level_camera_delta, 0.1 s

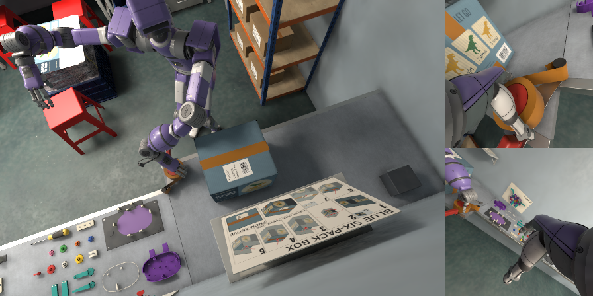R -811 874 579, -5 98 -17, 31 -15 -94, 96, tips 15 -12 123, 21 104 125, 4 107 125, -13 106 122. L -352 1266 338, 0 100 0, -89 0 45, 96, tips 15 19 119, 21 -109 122, 4 -104 125, -13 -102 121. Base. Camera 2097, -7 94 34, 100 8 0

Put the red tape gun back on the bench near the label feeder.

R500500500t500500500i500502499m500500500r500499500 L500500500500500500494t501477506i499516504m500510501r500500500 B500500500
